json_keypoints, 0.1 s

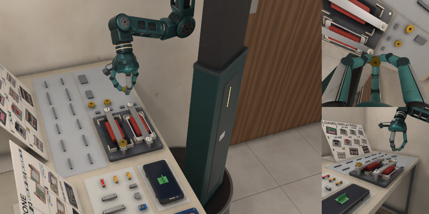R 130 265 120, 1 0 -100, 80 -59 1, 22, tips 0 -19 152, 17 10 152, -17 10 152. Base. Camera -661 1200 1030, 43 -64 -63, -82 -58 3
{"arm": {"points": [128.3, 264.7, 240.2, 112.9, 277.0, 120.0, 146.4, 252.2, 120.4], "thumb": [0.0, -18.6, 152.3], "index": [16.8, 9.7, 151.8], "middle": [-16.8, 9.7, 151.7]}, "base": [0.0, 0.0, 0.000]}

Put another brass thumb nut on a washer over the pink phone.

{"arm": {"points": [75.3, 295.8, 243.1, 63.0, 301.1, 123.1, 87.6, 290.1, 123.1], "thumb": [0.0, -8.7, 147.9], "index": [4.7, 2.5, 145.6], "middle": [-4.8, 2.8, 145.6]}, "base": [0.1, 0.0, 0.000]}
